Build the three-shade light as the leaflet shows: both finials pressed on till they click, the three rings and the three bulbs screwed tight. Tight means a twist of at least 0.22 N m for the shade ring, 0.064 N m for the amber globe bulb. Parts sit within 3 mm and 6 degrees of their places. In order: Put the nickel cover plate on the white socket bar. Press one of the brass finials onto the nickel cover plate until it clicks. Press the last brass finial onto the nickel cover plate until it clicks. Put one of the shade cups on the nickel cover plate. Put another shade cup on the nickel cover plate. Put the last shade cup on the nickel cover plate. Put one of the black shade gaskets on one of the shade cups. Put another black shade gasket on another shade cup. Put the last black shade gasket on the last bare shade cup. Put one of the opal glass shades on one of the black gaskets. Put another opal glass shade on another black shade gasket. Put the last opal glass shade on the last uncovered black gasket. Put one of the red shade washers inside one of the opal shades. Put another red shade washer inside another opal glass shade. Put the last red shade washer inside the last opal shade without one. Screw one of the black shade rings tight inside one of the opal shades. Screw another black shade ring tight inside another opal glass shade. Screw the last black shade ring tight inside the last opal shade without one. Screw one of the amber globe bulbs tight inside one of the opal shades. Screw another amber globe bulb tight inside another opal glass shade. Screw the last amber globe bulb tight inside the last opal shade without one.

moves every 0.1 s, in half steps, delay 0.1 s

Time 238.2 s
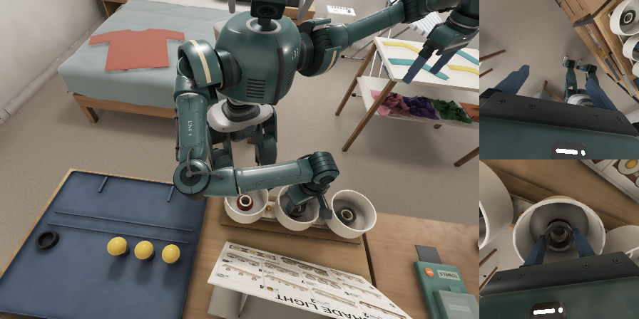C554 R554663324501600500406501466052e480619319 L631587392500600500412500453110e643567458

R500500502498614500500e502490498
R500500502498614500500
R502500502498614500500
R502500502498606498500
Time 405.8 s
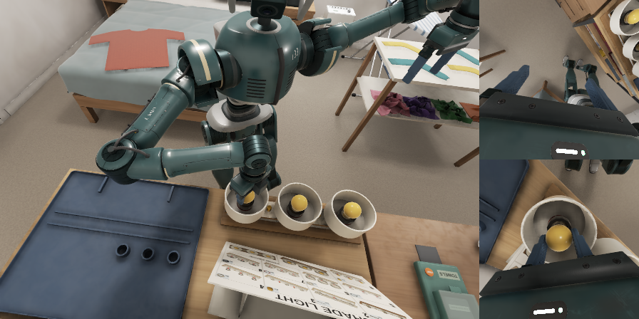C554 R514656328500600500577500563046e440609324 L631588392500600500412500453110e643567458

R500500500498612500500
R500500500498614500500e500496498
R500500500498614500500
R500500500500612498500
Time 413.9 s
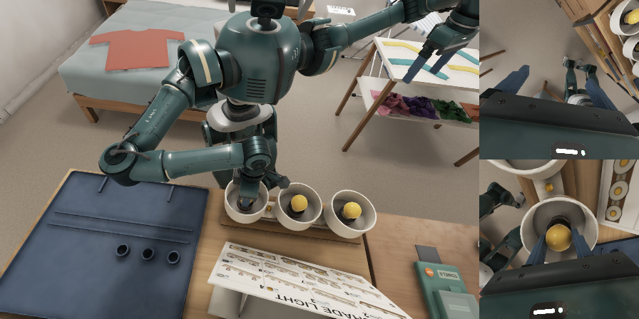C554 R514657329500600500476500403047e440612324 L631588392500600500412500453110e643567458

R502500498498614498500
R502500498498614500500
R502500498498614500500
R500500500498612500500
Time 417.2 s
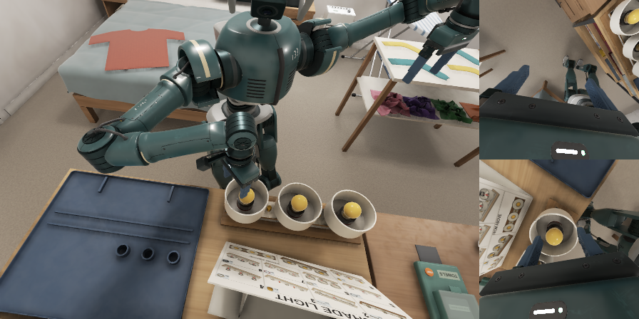C554 R502640328500600499443501582068e429603329 L631588392500600500412500453110e643567458

R404498499
R416502498
R430500497
R450500498
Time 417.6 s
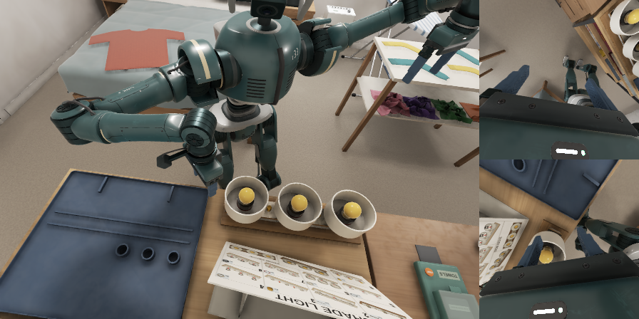C554 R482639328500600499443501582068e411600346 L631588392500600500412500453110e643567458

R468500500
R486500501
R496500500
hold
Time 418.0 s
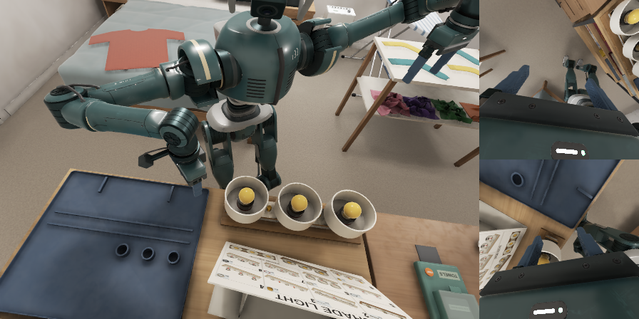C554 R474639328500600499443501582068e405599354 L631588392500600500412500453110e643567458

hold
hold
hold
hold
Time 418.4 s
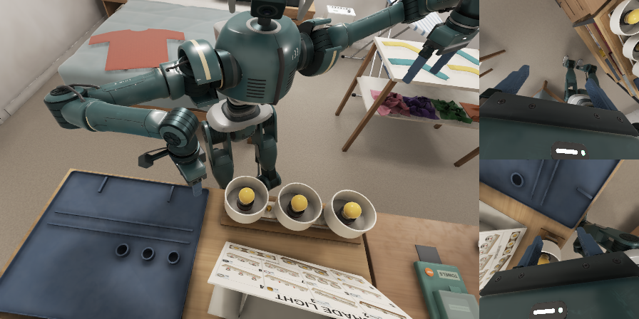C554 R474639328500600499443500582068e405599354 L631588392500600500412500453110e643567458

hold
hold
hold
hold
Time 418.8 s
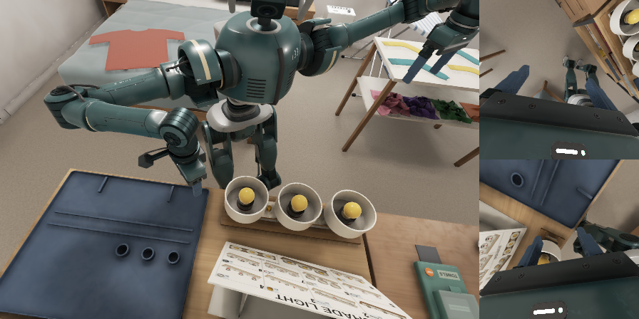C554 R474639328500600499443500582068e405599354 L631588392500600500412500453110e643567458

done
